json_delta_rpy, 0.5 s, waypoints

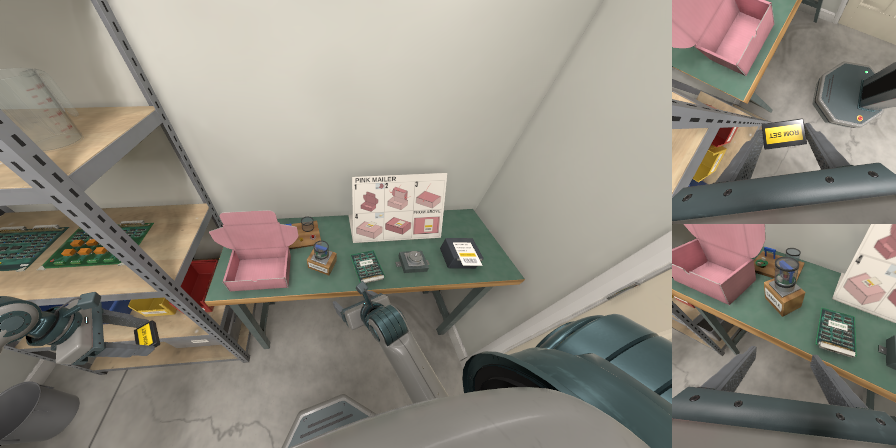R 442 -178 906, 65 7 -75, 10 -100 -1, 100. L 471 400 1002, 11 -29 -95, -94 -35 0, 74. Base. Head -18 46. Camera 129 -21 1636, 66 -22 -72, -31 -95 0

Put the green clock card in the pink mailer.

{"right": {"position": {"x": 41.6, "y": -121.0, "z": 5.7}, "rotation": {"roll": -1.8, "pitch": 15.5, "yaw": -8.8}}, "left": {"position": {"x": -0.1, "y": 0.1, "z": 0.2}, "rotation": {"roll": 0.1, "pitch": -0.1, "yaw": 0.8}, "grip": 0.53}, "base": {"forward": 0.1, "left": -0.4, "turn_left": 0.0}}
